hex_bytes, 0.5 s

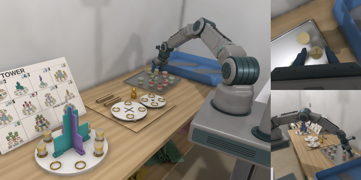R 185 584 1589, -22 89 39, 85 -2 53, 54. Camera 630, 3 43 90, 100 -6 0

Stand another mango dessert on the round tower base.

801803803800800800AC1
